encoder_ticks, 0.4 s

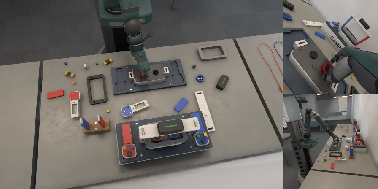R joints -10 9 137 -4 -3, 489 87 69, 2 -2 -100, 98 20 2, 23, tips 15 19 125, 15 70 125, 6 44 63. Torso joints 487. Base. Camera 918 -6 826, -38 8 -92, 15 99 3
1938,2154,3603,2001,2018,23,15,19,125,15,70,125,6,44,63,487,0,0,2048

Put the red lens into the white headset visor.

1938,2152,3603,2003,2018,29,15,14,124,15,74,125,6,45,63,487,0,0,2048
